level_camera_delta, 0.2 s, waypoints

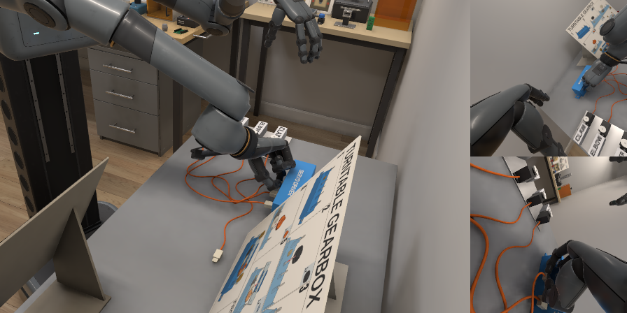R 144 534 721, 55 81 -22, 53 -13 84, 0, tips 15 33 108, 25 55 110, 6 45 63, -13 42 56. L 149 319 961, 0 100 0, -71 0 70, 96, tips 17 13 122, 29 -106 123, 6 -107 125, -18 -107 121. Base. Camera 564, 4 55 84, 100 -8 0

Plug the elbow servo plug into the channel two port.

R500499501500500500499t502512494i499488492m500500500r500501500 L500500500 B500500500
